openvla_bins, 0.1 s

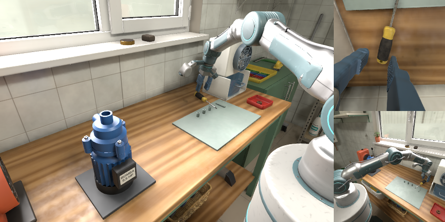R 188 -131 1182, -19 75 64, -90 13 -42, 46. Base. Camera 539, 3 -86 -50

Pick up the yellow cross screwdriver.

128 128 128 128 128 128 129 128 128 128
